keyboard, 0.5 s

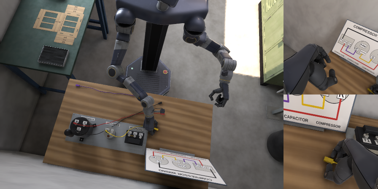R 162 1363 206, 45 88 -16, -32 0 -95, 10, tips 17 29 107, 18 65 108, 6 44 74, -10 40 66, -21 39 59. L 475 1097 325, -62 64 -45, -59 -1 80, 9, tips 17 -29 106, 18 -64 107, 7 -43 74, -10 -40 66, -21 -39 59. Base. Camera 1360, 5 95 32, 100 -5 0

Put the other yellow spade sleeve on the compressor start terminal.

R> f1 x9 thumb 0 3 0 index 1 -7 0
